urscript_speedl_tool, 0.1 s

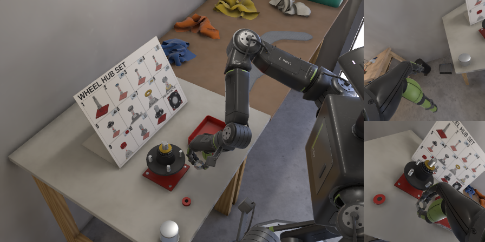R 61 917 686, 0 100 1, -81 -1 59, 23, tips 16 27 124, 23 67 125, 6 63 125, -10 43 56, -22 42 51. L 30 765 272, 0 100 0, 99 0 -15, 96, tips 15 12 123, 21 -106 124, 4 -106 125, -13 -107 122, -28 -104 102. Base. Camera 989, 0 72 69, 100 0 0

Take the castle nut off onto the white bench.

speedl(in_tool([-0.025, -0.051, 0.134, -0.01, 0.01, 0.20]), a=5) # right
rq_move(233) # right
set_thumb([-0.011, 0.003, -0.007]) # right
set_index([0.000, 0.000, 0.000]) # right
set_middle([0.000, 0.000, 0.000]) # right
set_ring([0.000, 0.000, 0.000]) # right
set_little([0.000, 0.000, 0.000]) # right
speedl(in_tool([0.000, 0.000, 0.000, 0.00, 0.00, 0.00]), a=5) # left
rq_move(0) # left
set_thumb([0.000, 0.000, 0.000]) # left
set_index([0.000, 0.000, 0.000]) # left
set_middle([0.000, 0.000, 0.000]) # left
set_ring([0.000, 0.000, 0.000]) # left
set_little([0.000, 0.000, 0.000]) # left
set_base([0.000, 0.000, 0.00])
